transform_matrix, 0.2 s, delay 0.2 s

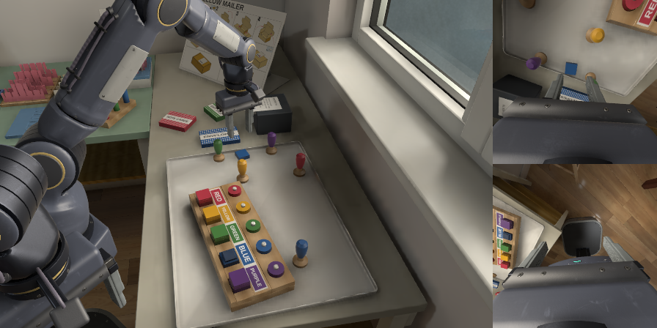R 373 56 251, 0 0 -100, 0 -100 0, 110. L 109 662 106, 0 -1 -100, -37 -93 1, 44. Base. Camera 680 20 688, -50 59 -63, 77 64 -2
right matrix: 1.000 0.000 -0.002 0.373 0.000 -1.000 -0.001 0.056 -0.002 0.001 -1.000 0.251; gripper: 0.110
left matrix: 0.929 -0.370 0.002 0.109 -0.370 -0.929 -0.007 0.662 0.004 0.006 -1.000 0.106; gripper: 0.044
base: 0.000 0.000 0.000

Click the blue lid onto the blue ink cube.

right matrix: 1.000 0.000 -0.001 0.373 0.000 -1.000 -0.001 0.056 -0.001 0.001 -1.000 0.251
left matrix: 0.902 -0.432 0.003 0.104 -0.432 -0.902 0.003 0.674 0.001 -0.004 -1.000 0.089
